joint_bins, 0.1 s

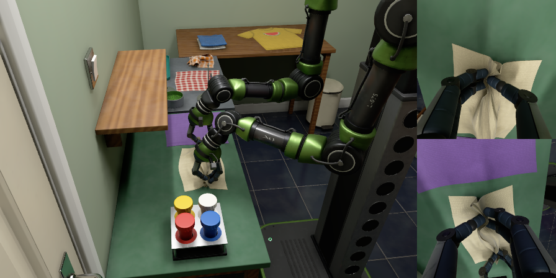R joints -13 -7 109 -13 -66 -160, 473 -154 55, -2 0 -100, -99 10 2, 0, tips 0 -10 142, 12 3 145, -12 3 144. L joints -35 1 94 -25 -64 -138, 468 4 14, -1 0 -100, 100 4 -1, 0, tips 0 9 141, 12 -5 144, -12 -5 143. Torso joints 678. Base. Camera 563 869 800, -9 -81 -58, -99 12 -1

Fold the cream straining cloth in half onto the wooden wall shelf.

128 128 128 128 128 128 0 128 128 128 128 128 128 128 128 128 128 128 129 128 127 127 0 128 128 128 128 128 128 128 129 127 128 128 128 128
